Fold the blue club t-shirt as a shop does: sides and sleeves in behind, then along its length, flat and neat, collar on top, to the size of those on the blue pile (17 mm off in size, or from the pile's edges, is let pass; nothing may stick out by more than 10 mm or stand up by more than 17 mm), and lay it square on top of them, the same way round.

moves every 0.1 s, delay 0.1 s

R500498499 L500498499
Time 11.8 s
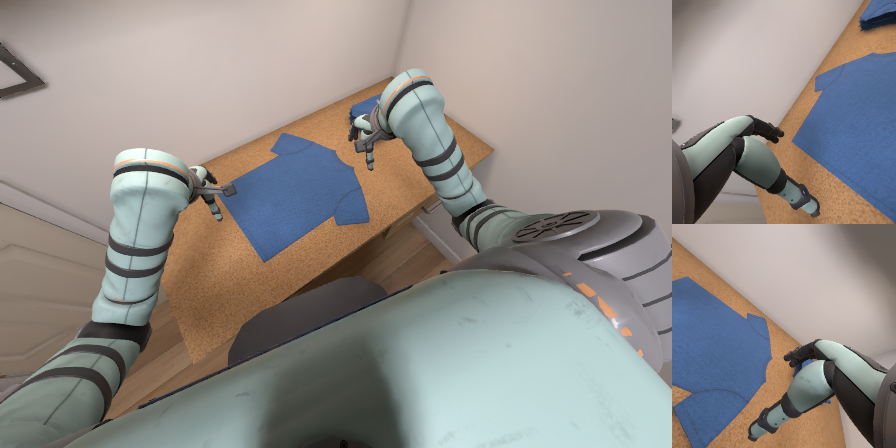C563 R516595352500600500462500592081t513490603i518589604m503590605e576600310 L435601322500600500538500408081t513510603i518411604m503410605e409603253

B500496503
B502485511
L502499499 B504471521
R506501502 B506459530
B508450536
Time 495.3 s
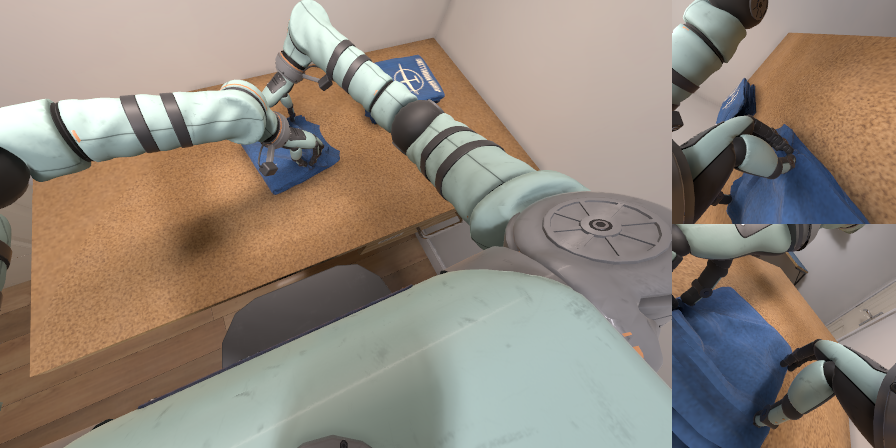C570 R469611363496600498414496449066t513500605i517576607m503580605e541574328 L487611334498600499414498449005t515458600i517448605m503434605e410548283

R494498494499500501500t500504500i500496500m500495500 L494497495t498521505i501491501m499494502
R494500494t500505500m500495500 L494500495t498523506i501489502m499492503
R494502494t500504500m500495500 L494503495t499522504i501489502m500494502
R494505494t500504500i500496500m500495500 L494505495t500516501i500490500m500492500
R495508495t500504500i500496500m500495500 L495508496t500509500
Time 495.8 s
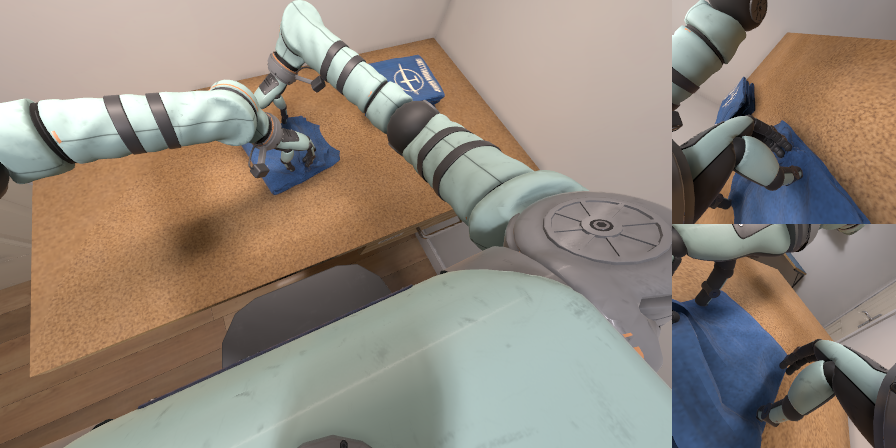C570 R465611361495600497414495449054t513505605i517572606m503572606e539574327 L484611332497600498414496449028t513480605i518439606m503439605e407547282

R496509496 L496510497
R497509497t500504500 L497510498m500498500
R499509497500500501500t500506499i500496499m500497499 L498509498
R500507498t501518497i500488498m500493498 L499507498
R500504499t502525495i500483497m500490498 L500505498t500501500i500499500
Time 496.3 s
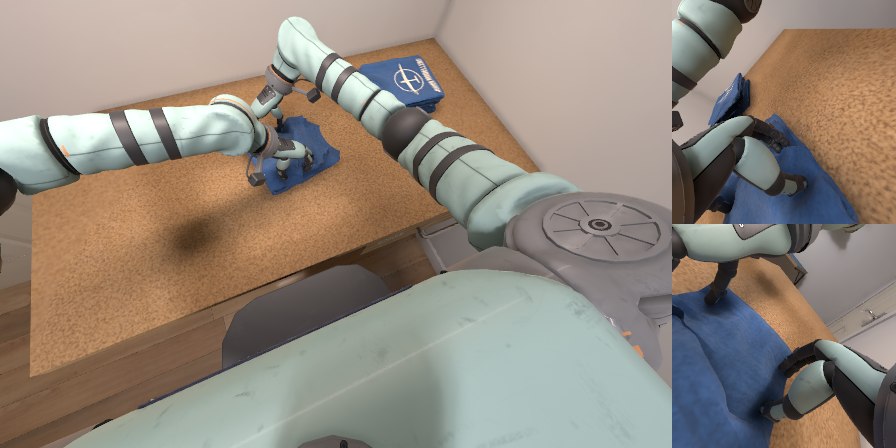C570 R463617359495600497414494449043t513511605i517567605m503567605e537577325 L482617331497600498414496449043t513488605i518433605m503432605e406551281

R500502499t501518496i500489498m500494499 Lt500502500i500498500m500499501
R499500499t500502500i500499500m500499500
R499499498t499482503i500513502m500509501 L498503498t500505500i500494500m501496501
R498499498500500499500t499486503i500510502m500506502 L498502497t500503500i500496501m501497502
R498499498t499484502i500511501m500506501 L498502496t500508499i500491500m501493501
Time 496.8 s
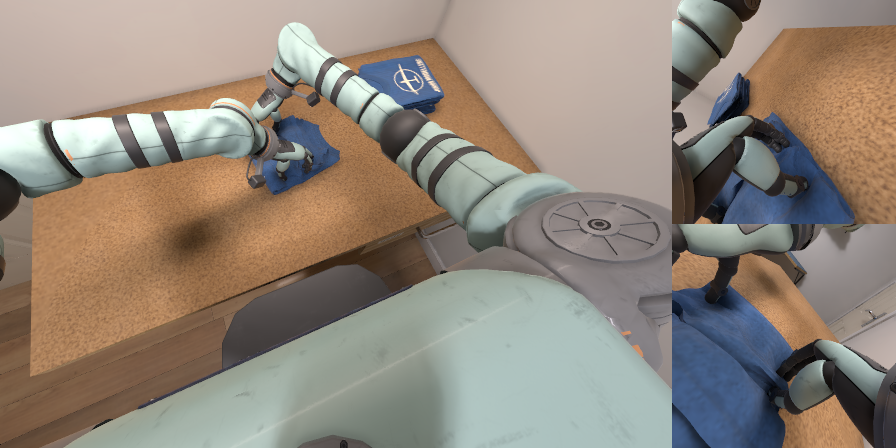C570 R463618359494600497414494449022t513525603i517558604m503561604e536577325 L481618331497600499414497449046t513490605i518432605m503431605e406552281

R498500498i500505500m500501500 L497503497t500504500i500495500m501496501
R498500498t500485500i501509500m500504500 L497503497t500510499i500490499m501491500
R499499498501500500500t500489500i501504500m500501500 L498502497t500506500i500493500m501495501
R499500498t500485499i500508500m500504500 L498502497t501511499i500489499m501491501
R498500498t500488500i500505500m500502500 L499502497t501507500i500493499m501494501
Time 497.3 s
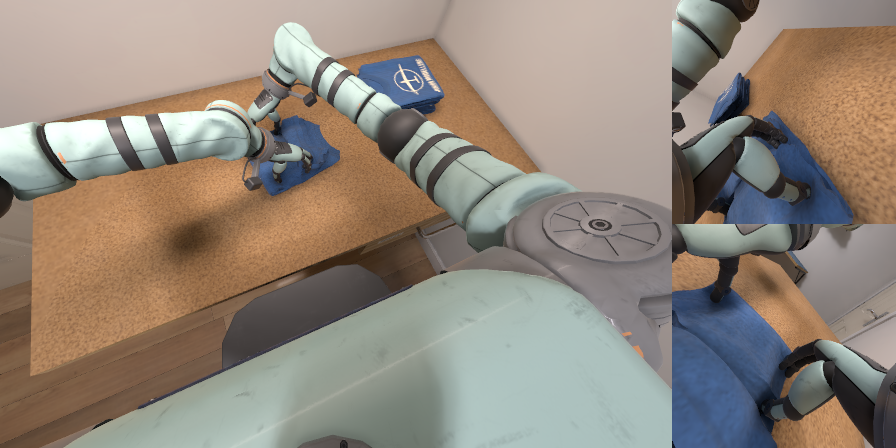C570 R461618359495600498414495449046t512510604i518570605m503568605e536577325 L480618330497600499414497449061t512497604i518423605m504423605e404552280

R498500498t501484498i500510499m500507500 L499502497t501511499i499490498m501490500
R499500498500500499500t501486499m500504501 L498502497t500508499i499493499m500492500
R499500499t501484498i500512499m500508500 L498502496t500510498i499491498m501489500
R499499499t501488498i500510499m500504500 L499502497i500495499m501492500
R499499498t500489497i500510498m500509499 L499502498t500506498i500495499m501492500
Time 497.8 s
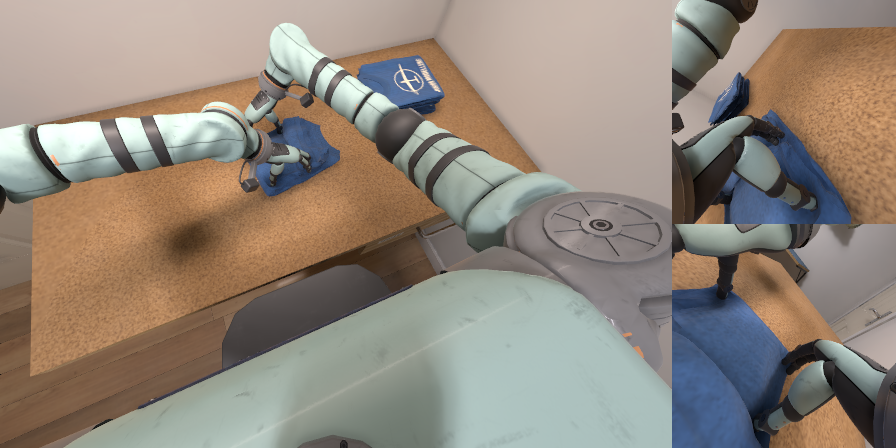C570 R460618358497600498414496449071t513494604i518581605m503575606e534576325 L479618329497600499414497449081t513508604i518413604m503415605e403552279

Rt500492497i500508498m500508500 L500502498t500503499i500498500
R500500499t500495498 L501502498500500500500t500501500
R500500499501500499500t500499500i500502500 L501503498500500499500t500498501
R501500499502500498500t500503501i500498501 L501503498501501498500t500488503i500505501m500501500
R501500499502500497500t500505502i500496502 L501503498501501498500t500479504i500510503m500506501
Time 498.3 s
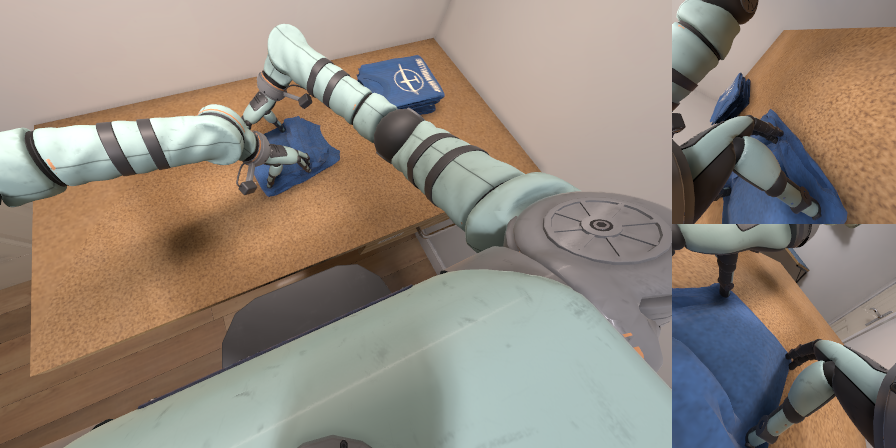C570 R459618358497600499414497449081t513484601i518593603m503584605e534576325 L478618329499600500414499448081t513512603i518410604m504412605e402552278

R500501499t500506502i500495502 L500504499500500499500t501467502i499518504m500511501
R500502499501500498500t500506502i500494502 L500504499500500499500t501465500i499517503m500512501
R501502499501500498500t500509503i500497501m500499500 L500505499501500499500t501476499i500509501m500509500
Rt500514503i500494502m500497500 Lt501489499i501500500m500504500
Rt500517503i500491503m501495501 Lt502487497i501502499m500515499
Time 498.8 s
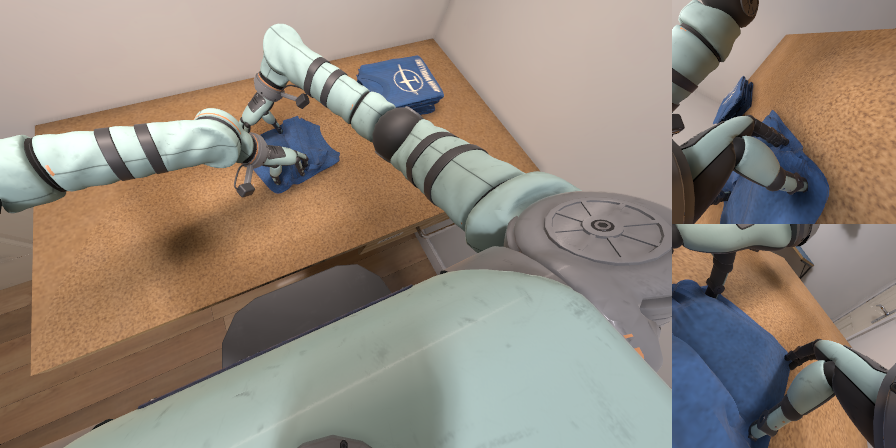C570 R459619358501600501414501449081t512491604i518590604m503584605e533576326 L478618329502600502414503449052t512489606i517428608m503420606e400554277

Rt500512501i500492502m501496500 Lt501489497i500507497m500513499
R501502500 L501505500t501491498i500505497m500510499
Rt501504500i500496501m500499500 Lt501496499i500502497
Rt501502500i500498501m500499500 Lt501498500i500499499m500503500
Rt501500500i500499500 Lt501498500
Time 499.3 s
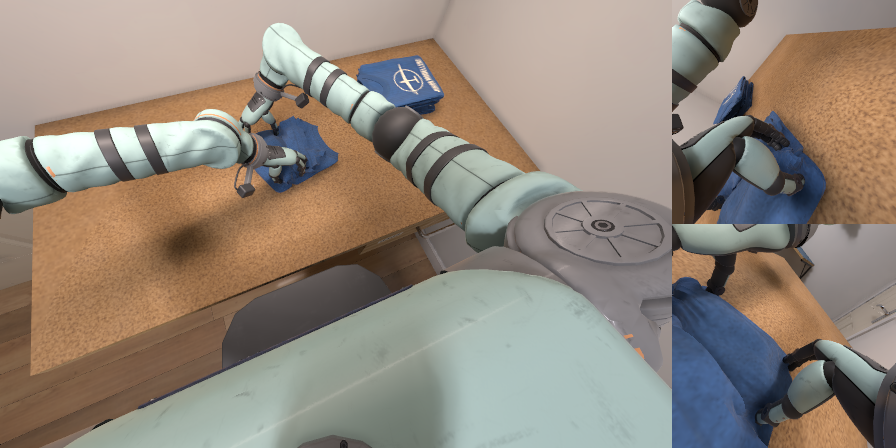C570 R459618358501600501414501449068t512502605i518585606m504581605e532576326 L478618329502600502414503449043t512486604i517431606m503428605e400554277

hold
Rt500499500i500498500 Lt501499500
R501501500 L500503499
R501498500 L500501499t501499500i500499499
R502495499t500499500m500500501 L500497500t501503501i500497500m500500501
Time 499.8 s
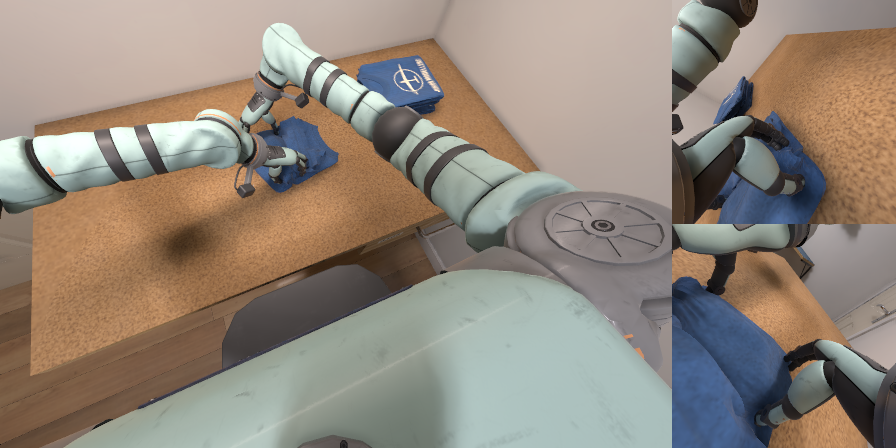C570 R459618358501600501414501449071t512500605i518587605m503581605e533575325 L478618329502600502414503449044t512486604i517431606m503428605e400554277

R502491498t500497500m500502500 L499492500i500499500m500502501
R502487497t500495500m500503500 L499488501500500499500t501510500i500495500m500497500
R502484495i500498500 L498485502t500505500i501500500m500501500
R503485493m500501500 L497486503t500508500i500495500m500495500
R504489492i500498500 L496489504t500502500i500499500m500499500
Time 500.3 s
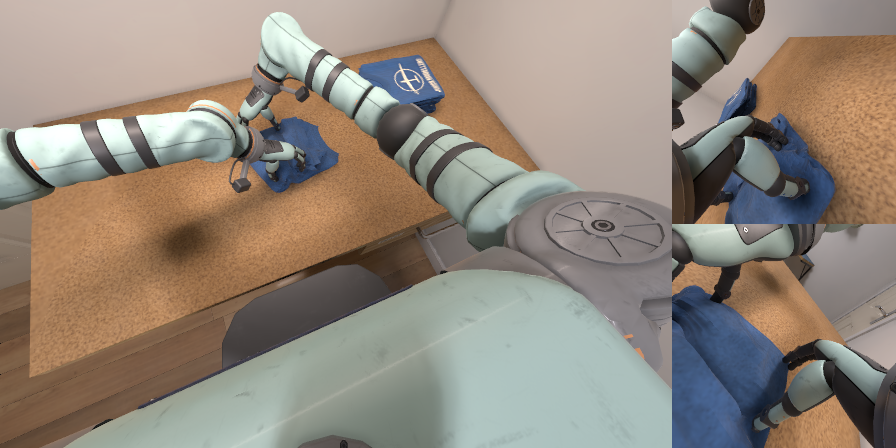C570 R460613356501600501414502449075t512495605i518584605m503583605e535575326 L477614329503600502414504449053t513493605i518427605m503427606e399551276

R504492492t500503501i500497501m500498500 L496492505t500507500i500494500m500494500
R504495492t500499500i500499500m500499500 L495495506t500503500i500498500m500498500
R504498491t500501500i500498500 L494498507t500506500i500494500m500494500
R504500491t501510502i500492501m500497500 L495500506t500503500i500497500m500497500
R504504492500500499500t500501499i500501500m500499500 L495504505t500503500i500497500m500497500e502502501
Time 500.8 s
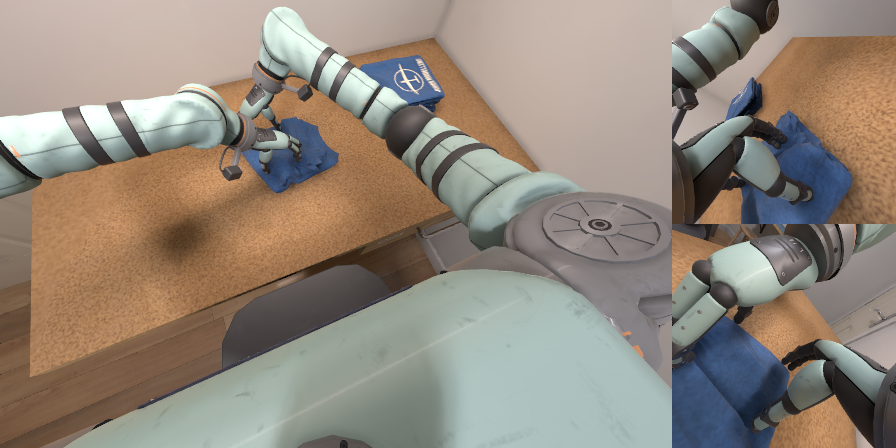C570 R462610352501600501414502449073t512496605i518581605m503582605e539576326 L474610333503600502414504449065t513500605i518422606m503422606e399549276

R504507492t500504500i500497500m500498500 L495507505
R503509493t500494498i500504499m500501500 L496509505
R503512494t500497499 L497511503
R502512496 L498512502t500497500i500502500
R501510497 L499511500t500490501i500506501m501503500
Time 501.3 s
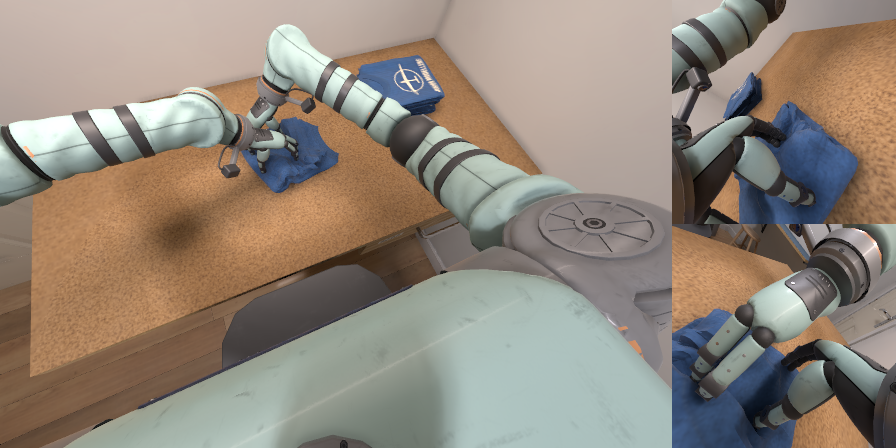C570 R463615349502600501414503449070t513498605i518580605m503581605e542580325 L472615336503600502414504449071t512503605i518419606m503419606e400552276

R501508498 L500508499t501484501i500510501m501506500
R501505499i500501500 L500506499
R501505499 L499506499t500496500i500505500m500504500
Lt500501499
R500503500 L498504499t500504499i500503500
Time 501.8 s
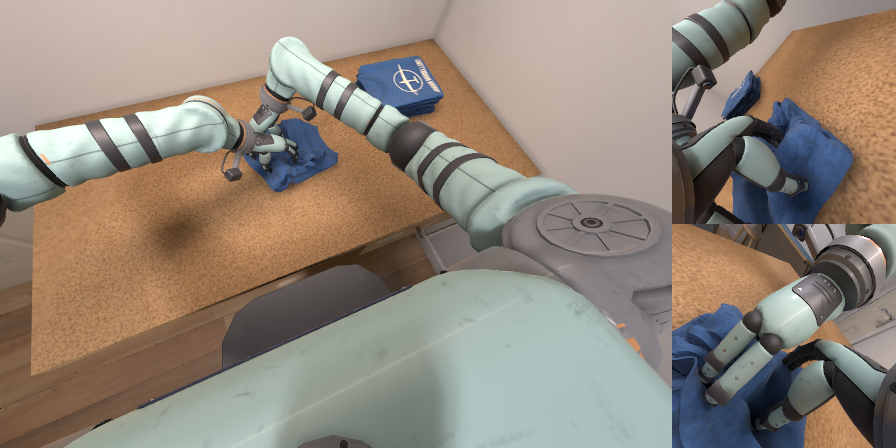C570 R463618349501600501414502449071t512497604i517581605m503581605e542582324 L472618337504600503414505449056t513490606i518423606m503421605e400555277

R500502500t502500500 L498503499
R501500500t502501500 L499501499t500503500i500502500m500502501
R501497500i501499500m501499500 L499498499t500504500i500501500
R501493500500500500500t501501500 L499494499t500507500i500498500m500499501
R501490500t501502500i500498500m500498500 L501491498499500502500t500505500i500499500m500500501
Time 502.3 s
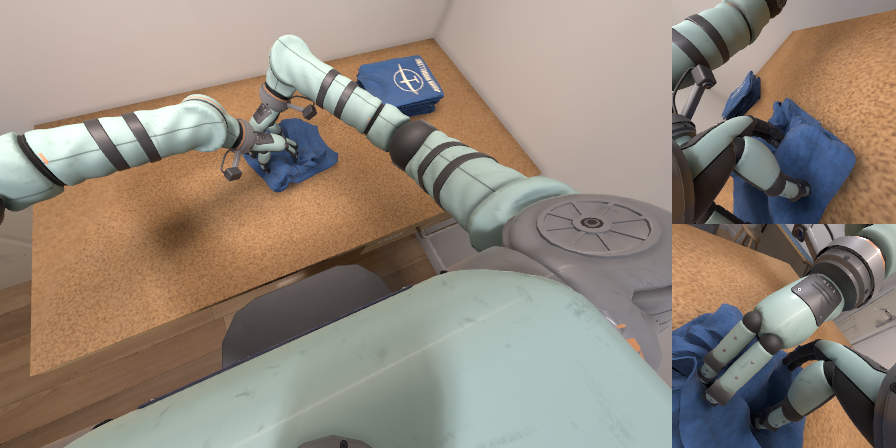C570 R463617349502600501414502449071t513498604i518581605m503581605e542581324 L472617337504600503414505449061t513495605i518422605m503421605e400554276

R503487500t500507501i500495501m500497501 L503488498499500502500m500501500
R504486501500500501500t500515501i499490501m500495500 L505486499i500501500
R505486503t501523499i499485500m500492500 L507486500499500501500t501491500i500506500m500503499
R506487504499500501500t501522497i500486499m500492499 L508487501499500502500t501476499i499516500m500507499
R507488506t499490499i500506499m500501500 L510488501t500500499i500501500m500501500
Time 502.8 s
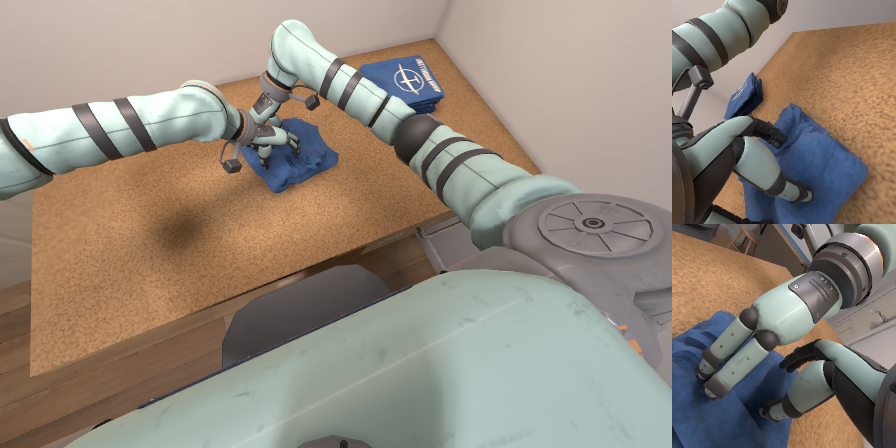C570 R465612350500600501414501449048t513512605i517570606m504575605e544579326 L474612337502600501414502449063t513498605i518423605m504423605e401550278

R507490506 L510490501
Ri500510500
Rt500493500 Lt500505500
L500499499500500500500
hold
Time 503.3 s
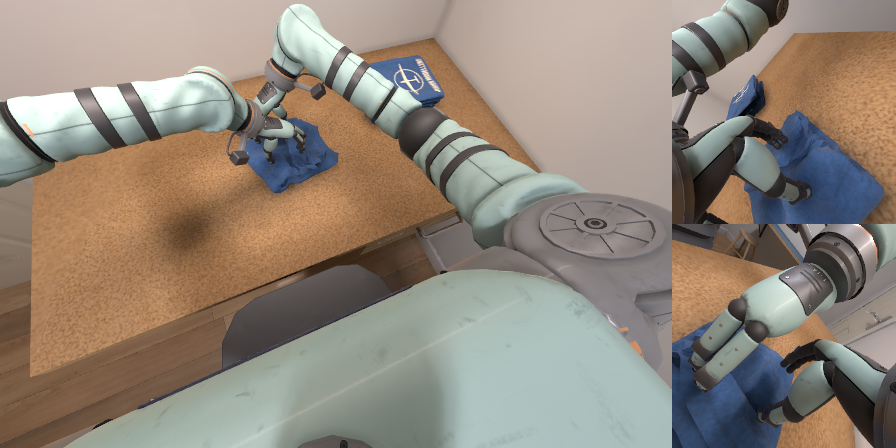C570 R467608352500600500414500449060t512503604i517576605m504576605e545577327 L477608338500600501414501449060t513497604i518424606m504424605e403547280

hold
hold
R501498499 L501498499
R501497500 L501497499
R501496501 L502496498
R502495502 L503495498
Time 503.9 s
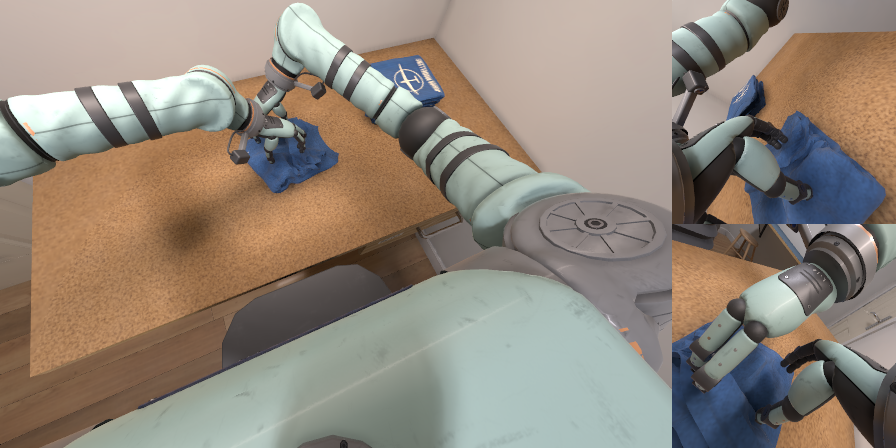C570 R467608352500600500414500449061t513502605i517576605m504576605e546577327 L477608338500600500414500449061t513498605i518424605m504424605e404547280

R503494503t500505500i500497500m500498500 L505493499t500495500i500503500m500502500
R504494505t500502500i500498500 L507492500t500498500i500501500
R506493506t500505500i500497500m500498500 L508492500t500492500i500505500m500503500
R507493507t500511500i500493500m500495500 L509492499t500500499i500501500m500501500
R508493508t500499500i501500500m500499500 L511492499t500501500
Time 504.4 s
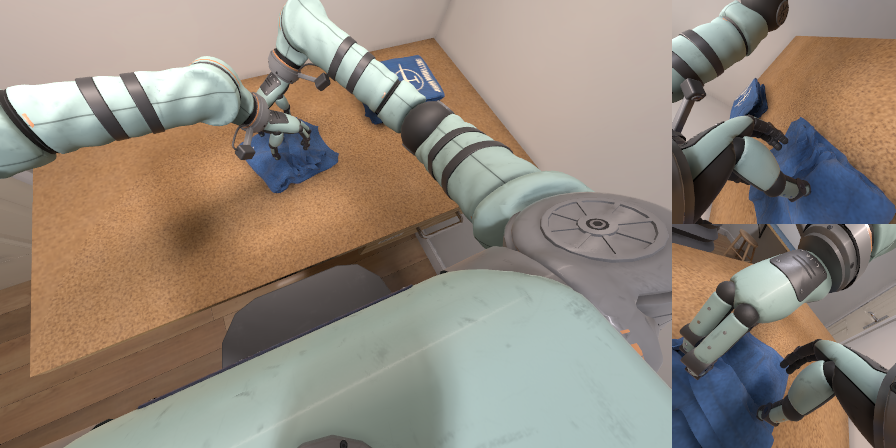C570 R470605355500600500414500449054t513506605i517573605m504574605e546575328 L481605338500600500414500449053t513493605i518428605m504426605e405545281

R509494508t500498500i500501500 L512493500t500502500m500501500
R509494508 L512494500
R510495509i500499500m500499500 L513494500m500500499
R511496509i500499500 L515495500t500494500i500503500m500501500
R512496509t500501500 L515496500t500498500i500502500m500502500
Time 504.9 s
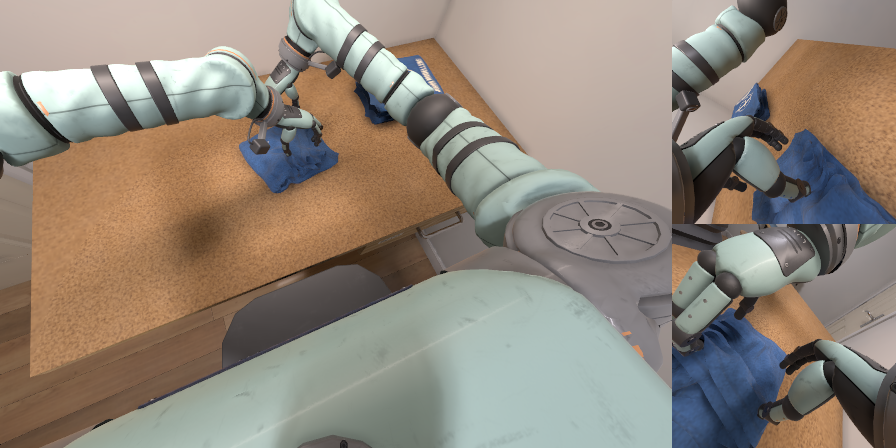C570 R475603361500600500414500449053t513507605i518572605m504572605e548572329 L487602339500600500414500449055t513494604i518427605m504427605e410543284

R513497510t500505500i500497500m500498500 L516496500t500494500i500503500
R513497510t500501500i500499500 L517497500500500500500t501490500i500506500m500505500
R512497509t500504500i500497500m500498500 L515498501t500501500i500501500m500501500
R511498508t500499500i500499500m499500500 L514498500t500504500
R509499506i501500500 L512498500m500499500
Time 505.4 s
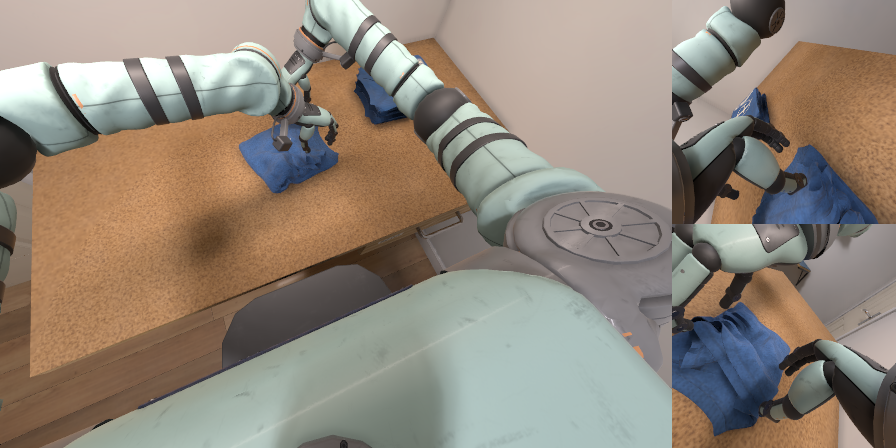C570 R481602367500600500414500449047t513510605i518569605m504570605e551570330 L496601340500600500414500449044t513488605i518432606m504430605e417543287

R507499504i500501500 L509499500t500502500
R505499502 L506499499
R503498501 L503499499
Rm501500500
L500498498
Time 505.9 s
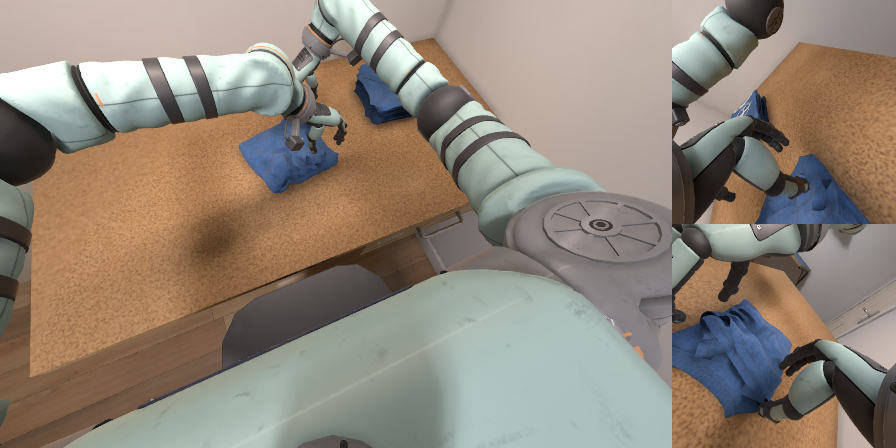C570 R485602369500600500414500449049t513509605i518570605m503570605e552569331 L500601340500600500414500449048t513491605i518430605m504430605e421543288

hold
hold
R501499498 L498498498t500499500i500501500
R502498498t500505500i500497500m500498500 Lt500499500i500500499
R504497497499500501500t500501500i500499500 L497498497501500499500t500494500i500503500m500502500
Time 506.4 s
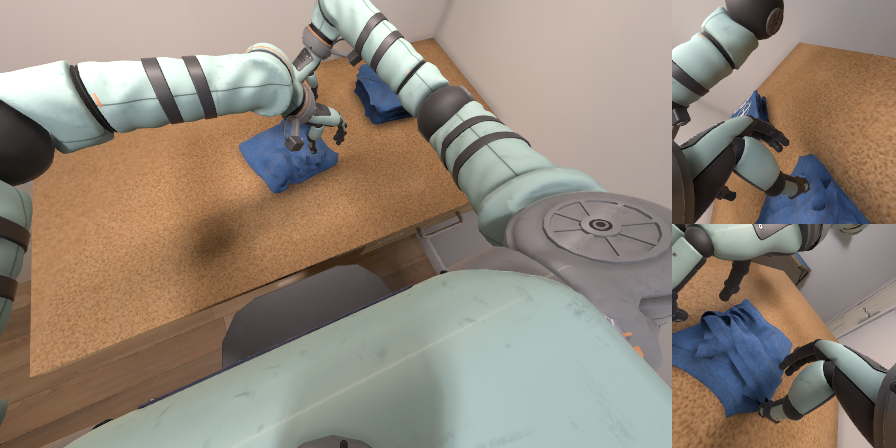C570 R485602369500600500414500449049t513509605i518570605m504570605e552569331 L500601340500600500414500449048t513491605i518431605m504430605e421543288

R506497496t500508499i500495499m500497499 L495497495501500498500t500498500i500502500
R507497496499500502500t500501500i500499500m500498500 L493497494501500497500t500494499i500505500m500502500
R509497495499500503500t500508499i500495500m500497500 L491497494502500497500t501485497i500511499m500506499
R511497494498500503500t500499500i500499500m500499500 L490496492502500497500t500499500i500502500m500504500
R513497493498500503500t500506499i500496500m500498500 L488496491502500496500t500492499i500505499m500504499
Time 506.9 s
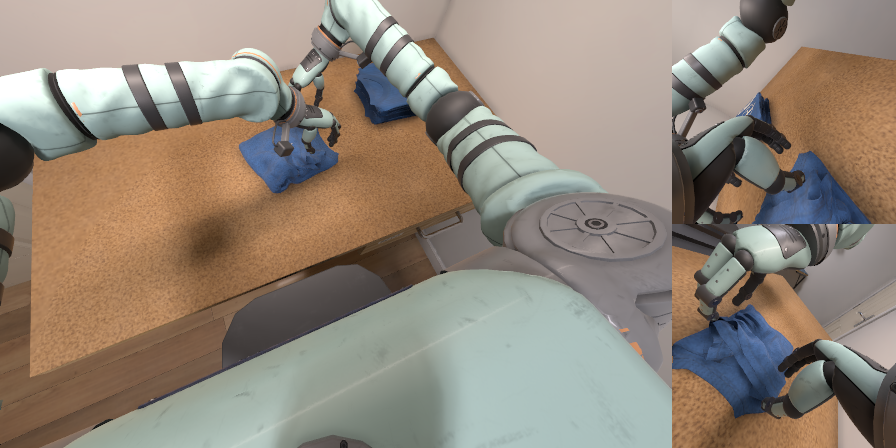C570 R489602368496600498414495449037t513516604i518565605m504567605e557571330 L497600338504600503414505449030t513480603i518439605m504434605e416543286

R514497491498500504500t501517496i500489498m500494499 L487496491503500495500t499504501i500499500m500501500e481502491
R514497488497500504500t500503500i500496500m500496500 L486496491503500495500t500499500i500502500
R513498486497500504500m500496500 L486497490502500495500t501488497i500509498m500505499
R511498484497500505500t500501500i500497500 L487498490503500495500t500497501i500503501m500504501
R509499483497500505500t502517495i500488497m500495499 L487499491503500495500i500502501m500504501
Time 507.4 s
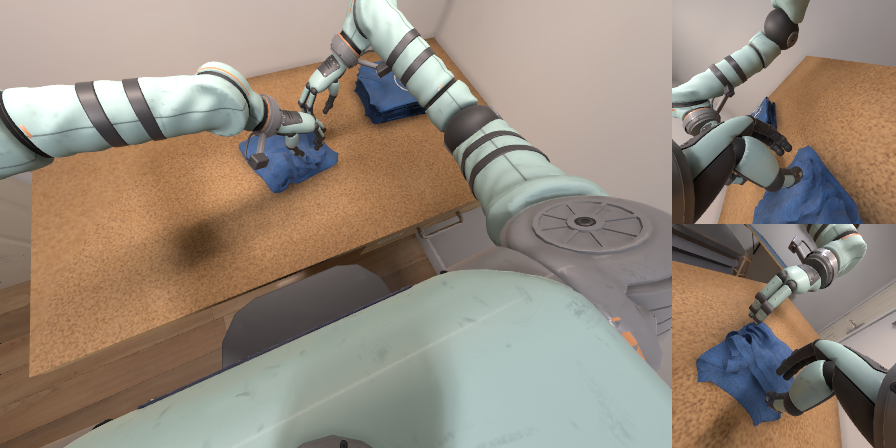C570 R496601362488599493415487450027t513521604i518559605m504561605e567575327 L490599334514599508415516449020t513475603i518445604m504439604e405544281

R507500482497500504500t500502501i500497501m500497501 L486499491503500495500t499501502i500501501m500503501
R504500481497499504500i500501501m500497501 L486500491503501495500i500503500m500505500
R503501480497499504500t499495503i500501502m500496501 L486502491503501494500t500496500i500504500m500505500
R501502481497500504500i500499500m500495500 L486503491504500493500i500503500m500505500
R499502481497500504500t501508498i500494499m500497499 L487504491504500493500t500494498i500503499m500501499
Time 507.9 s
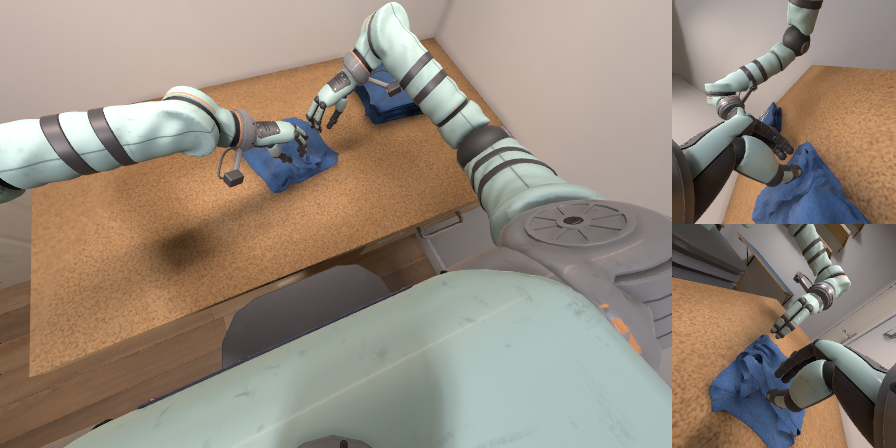C570 R499602352480597488416477450017t513525605i518554606m504556606e575580322 L482600330524596514417528451015t513474605i518447605m504445605e395549273

R497502481497500504500t500502500i500498500m499498500 L488505491504500493500t502482494i499510497m500505498
R496503482498500504500t500505498i500497499m500498499 L488505492503500494500t500497500i500504500m500505500
R494503483498500505500t501515495i500491497m500494498 L490504493503500494500i500501501m500503501
R493503483497500505500t500501500i500498500m500496500 L492504494503500495500t499505502i500499501m500503501
R492503485497500504500t500502500i500498500m500499500 L494503495502500496500t500495498i500504499m500502499
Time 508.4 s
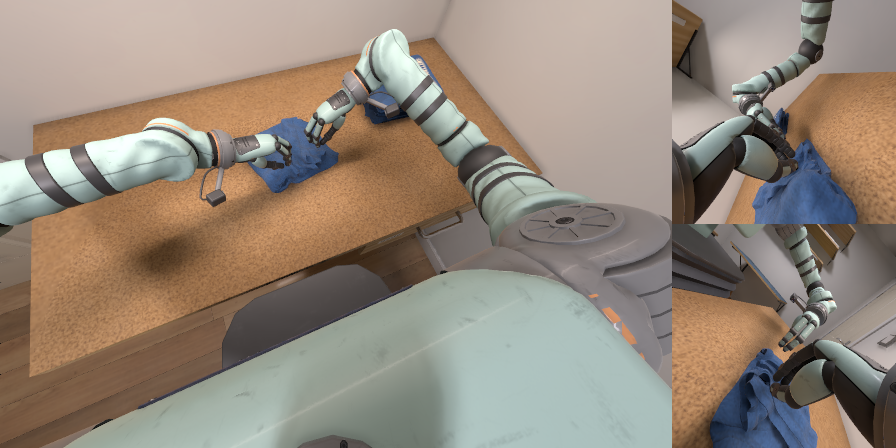C570 R497604343472595484419467452000t514536602i518546604m504550604e579586317 L476602326535591521422541453004t513468604i518452605m504450605e387556263

R493503487498500503500t500503499i500496499m500499500e494511492 L495502496502500497500t501486495i500509497m500504498
R493502489498500503500t500496502i500502501m500500501 L497501497t500499500i501500500m500501500
R494501491498500503500t500505499i500496499m500497500 L499500498t500502501i500499501
R496501493t499496502i500501501m500500501 L500500498500500499500t500506502i500498501
R497501494499500502500t500503499i500498499m500498499 L501500498
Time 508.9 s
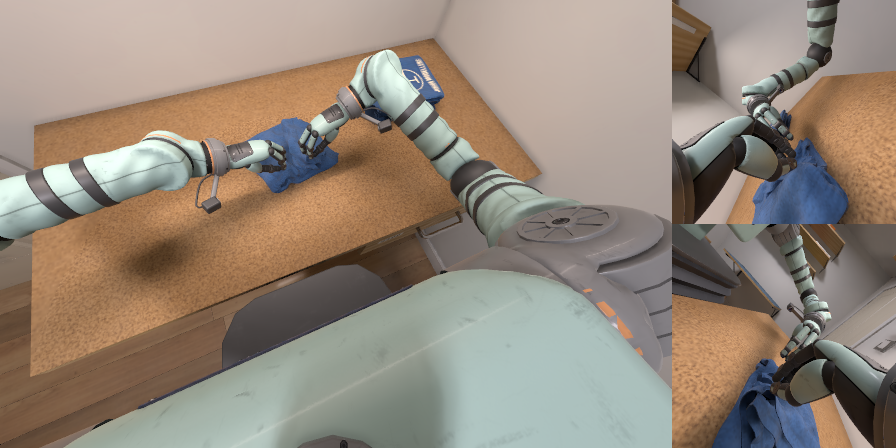C570 R493606337466592480421461453000t513535603i518545604m504548605e577592312 L474604326539589523423545454000t513465603i518454605m504453605e386560260

R497500496t500496501i500502501m500499500 L501502499t500503501
R498499497t500497501 L501504499
R499500498 L500506498
R500502498 L500508498
R500505499 L500508498
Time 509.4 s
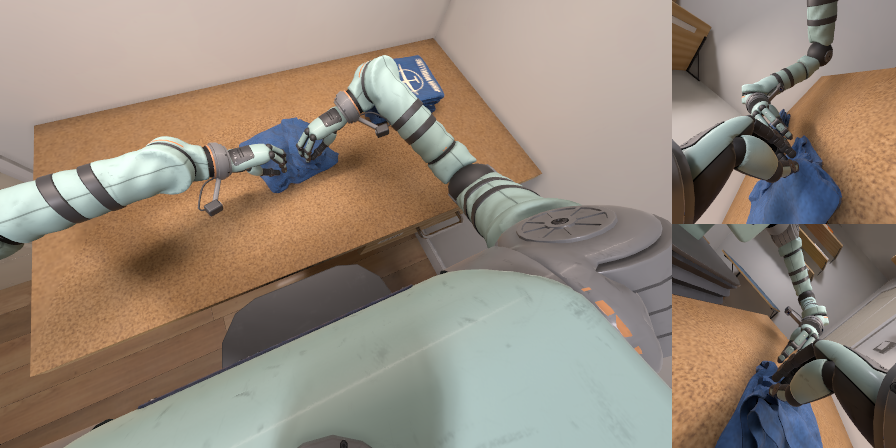C570 R492607335465591479421459454003t513532604i518547605m504547605e577594311 L474607326539589523424546455003t513468604i518453605m504453605e386562259

R500507499 L500508498
R500509499 L500509499
R500510499 L501508499
R500510498 L501508498
R500510498 L500508498
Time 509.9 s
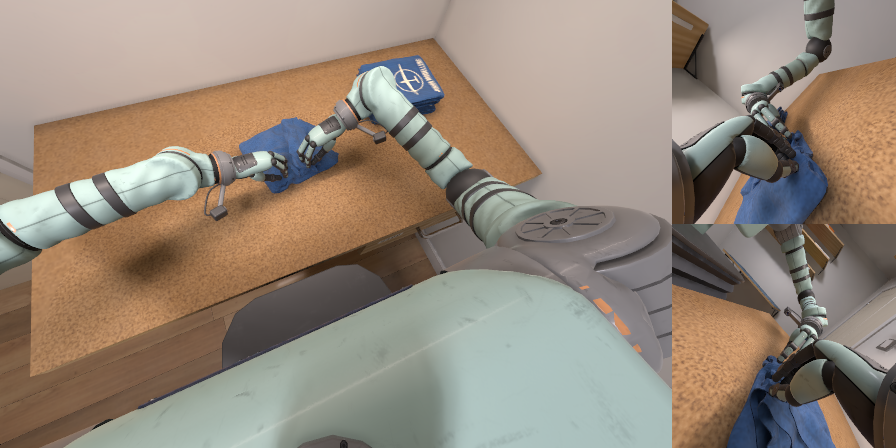C570 R492612335465591479421459454003t513531605i518547605m504547605e576595309 L474613326539589523424546455003t512468604i518453605m504453605e387566258

R499510499 L500506499
R499509499 L500505499
R500506499 L500503498
R500503499 L500501499
hold
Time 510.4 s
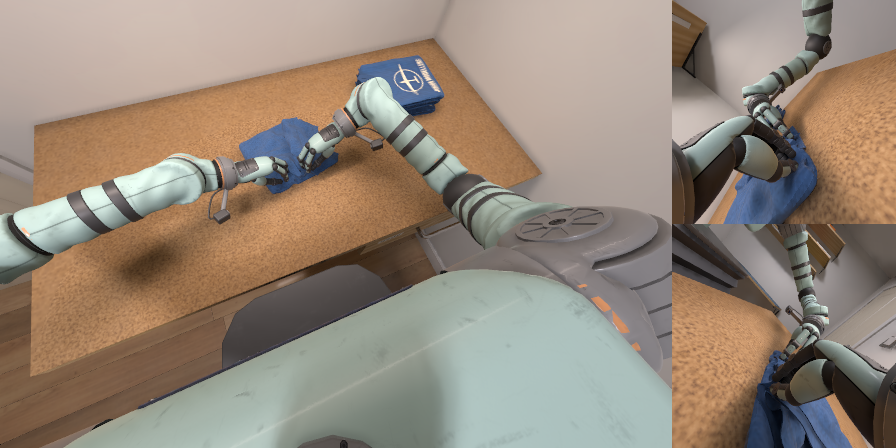C570 R491617335465591479421459454002t513533604i518547605m504547605e575598308 L474616325539589523424546455003t513468604i518453605m504453605e388570257

L501500499
Rt500498501m500500501
Rt500497501
R500500499 Li499500500m499501501
hold
Rt499496501 L500499499
Li500501500
L499499498t500502501m500501499
Rt499495501 Lm501501499
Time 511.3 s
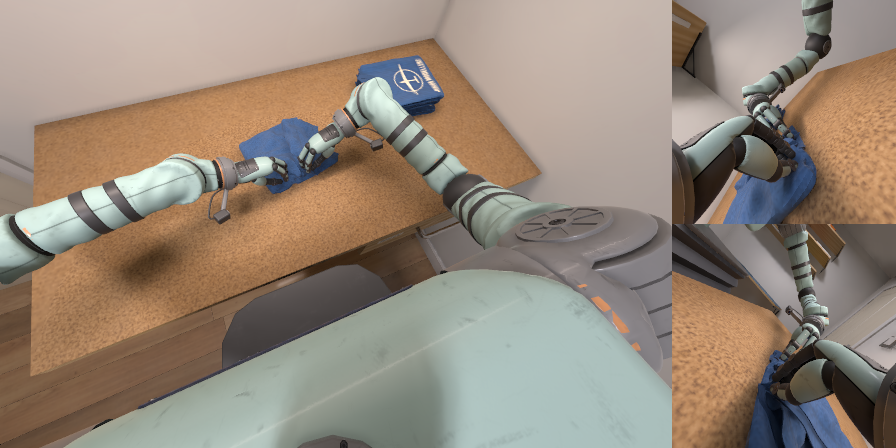C570 R491617335465591479421459454002t513533604i518547605m504547606e575598308 L474616326539589523424546455002t513468604i517453605m503453606e388570257

L498499497
Rm499500499 L497499497
L497499497t501502500
Rt499495501 L497500496
Rm500501500 L496500496
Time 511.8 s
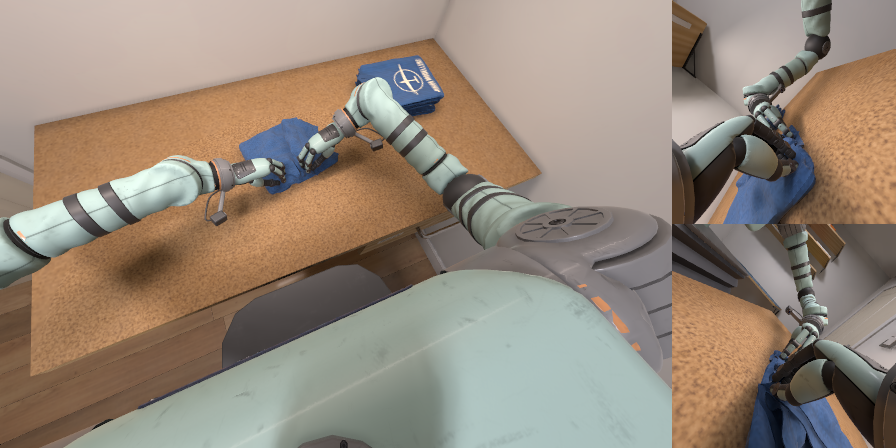C570 R491617335465591479421459454002t513532604i518547605m503547605e575598308 L472616325539589523423546455002t513468604i517453605m504453605e387570256

Rt500494501 L496499496
L497499496m500500499
L497499497
Rm501500501 L496499497
L496499496t499503501
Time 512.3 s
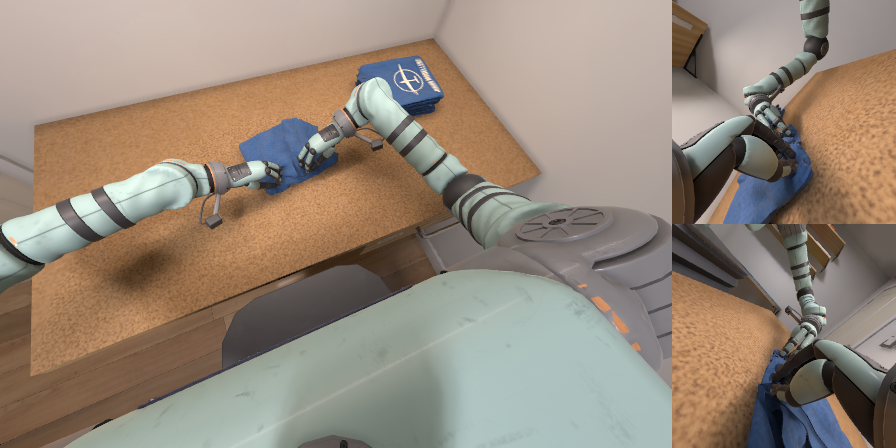C570 R491617335465591479421459454003t513532604i518547605m503548605e575598308 L470617323539589523423546455001t513467604i517454605m504453605e386571254

Rt500501500i500497499m500499500 L497499497m500500501
Rt501507498i499493498m500498499 L498499497
Rt501511496i499492497m500497498 L498499497
Rt501508497 Lt500503501
Rt501505498i500495498 L499499498
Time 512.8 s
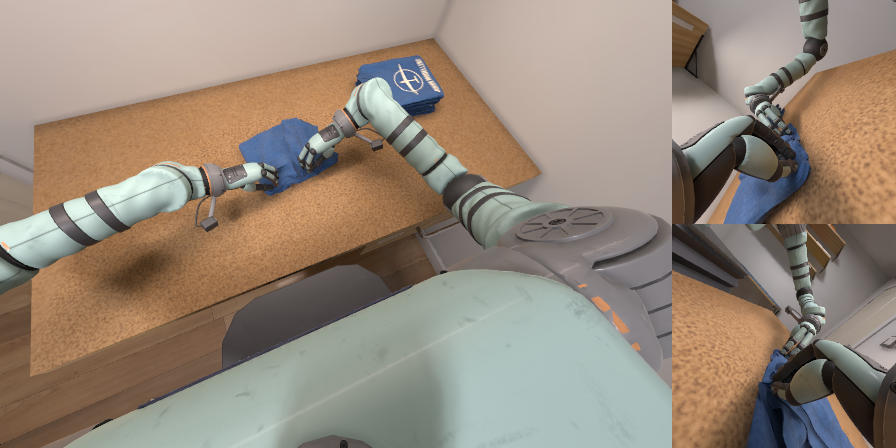C570 R491618335465591479421459454000t513536603i517545605m504546604e575598308 L468617322539589523424546455002t513468604i517454605m504453606e384571251

Rt500502499i500498499m500499500
Rt500502500
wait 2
Rt501501499
Rt501499500i500499500m500501500
Rt500498501
L500500499
L500501499
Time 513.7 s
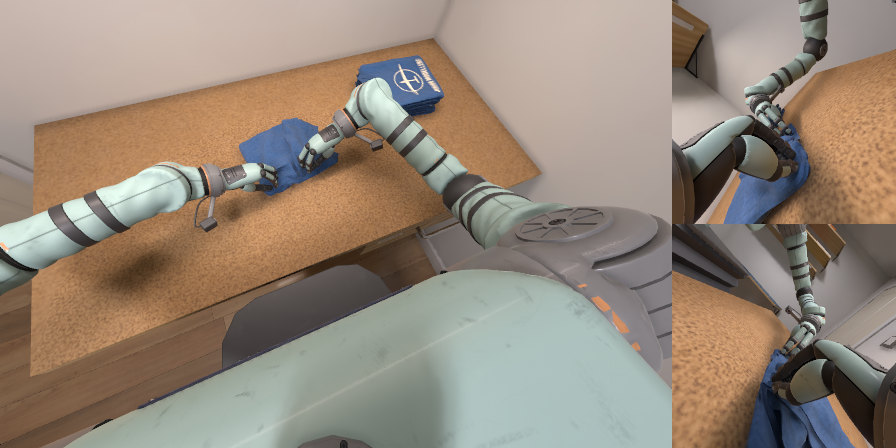C570 R491618335465591479421459454000t513536603i518545605m503546604e575598308 L468617322539589523423546455003t512468605i517454605m504453606e384571251

L500501499
R500498499t500498501i500499500m500500501 L500502499t500503500
L501503499
hold
R500499500m500499500 L500501499t500505501
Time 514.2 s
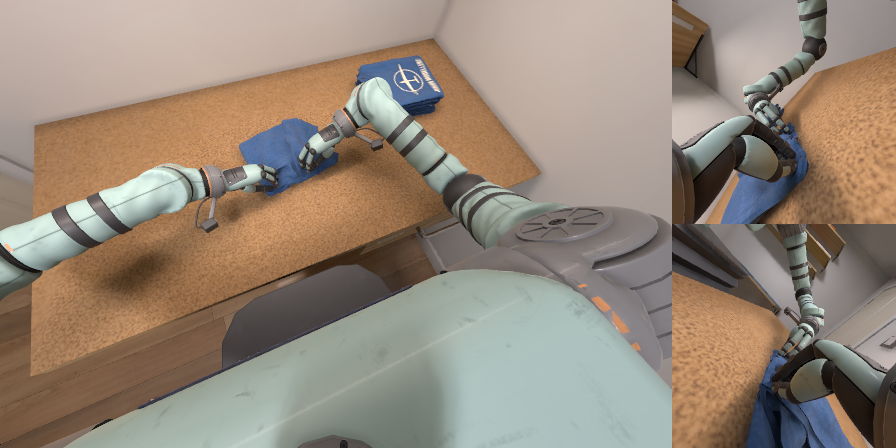C570 R491617335465591479421459454000t512535604i518545605m503546605e575598308 L468618322539589523424546455001t513467604i517454605m504453606e385572251

hold
Lt500506502m500500499
Li500499500
Li501499500
Lt500507502
hold
Lt500508502
Lm499501500
Lt500509502
hold
R501499500
R502499500 Lt500509503
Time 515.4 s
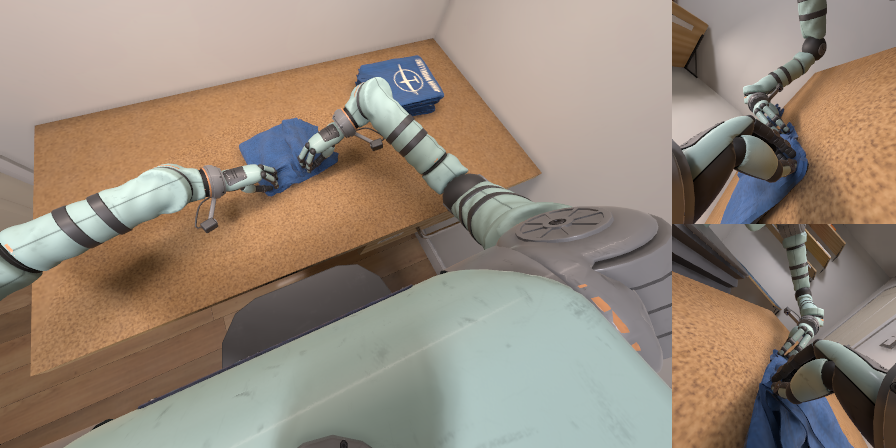C570 R491617335465591479421459454000t512535604i518545605m503546605e575597308 L468618322539589523424546455001t513467604i518453605m503453605e385572251

R502499501 Lt500510503m501500501
R503499501
R503499501
R504499502 Lt500511502
R504499503
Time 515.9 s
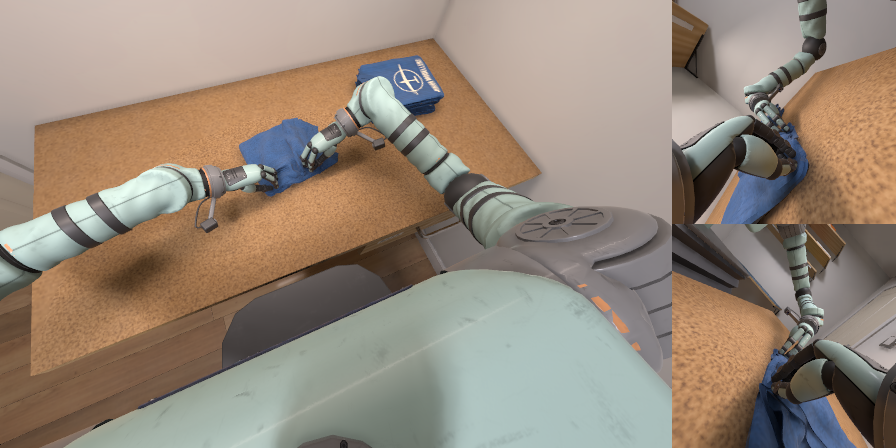C570 R493617336465591479421459454000t512535604i518545605m503546605e576597308 L468618322539589523424546455001t513467605i518453605m504453606e385572251

R504500502
R505499502 Lt500511502
R505499502 Lt500512502
R505499502
R505499503
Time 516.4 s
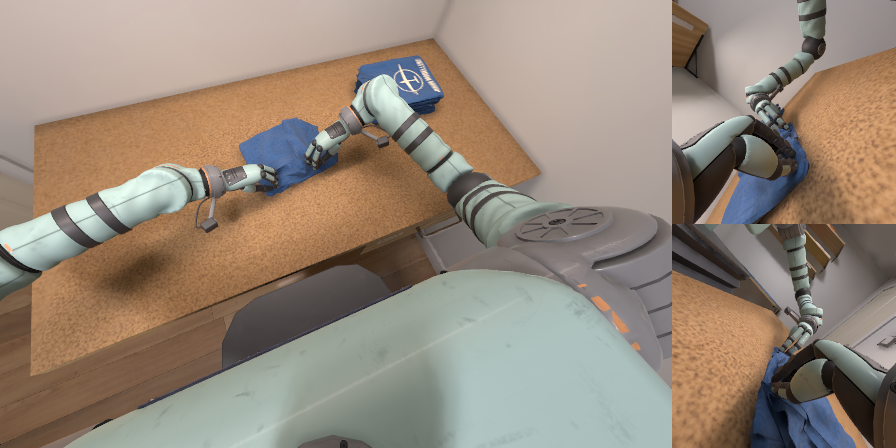C570 R495617338465591479421459454000t512535604i518545605m503546605e577596308 L468618322539589523424546455001t513467605i518453605m504454606e384572251

R505499503 Lm500499500
R504499502
R504499502 Lt500512502
R505499502 Lm500499500
R505499502
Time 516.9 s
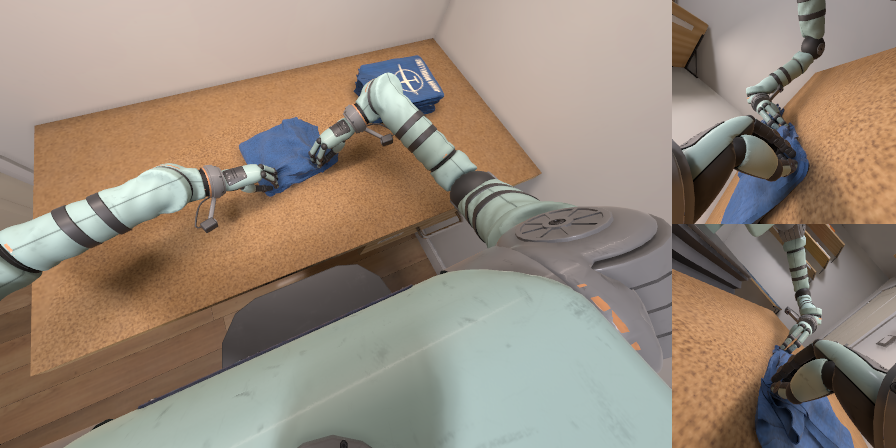C570 R498618339465591479421459454000t512535604i518545605m503546605e578596309 L468618322539589523424546455002t513467604i518453605m504453605e384572251

R504499502 Lt500513502
R503499502
R503499501
R503499501
R503499501 Lt500512502
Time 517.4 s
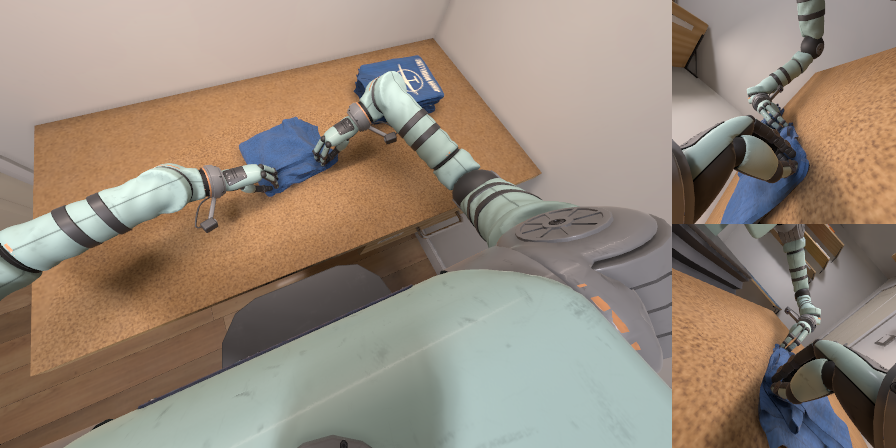C570 R500618341465591479421459454000t512535604i518545605m503546605e579595309 L468618322539589523424546455003t513468604i518453605m504453605e384572251

Lm499499500
Lt500507502i499501500
R500499500 Lt500496499i499505498m500502499
Lt501489496i499509496m501504498
Lt502486495i499510496m501506498
